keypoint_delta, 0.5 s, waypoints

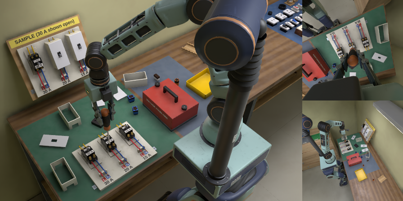R -161 899 800, 0 100 0, -86 1 -52, 32. Base. Camera 1920, 0 71 70, 100 -1 0

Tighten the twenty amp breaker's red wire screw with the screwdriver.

R504505500475501472524501528
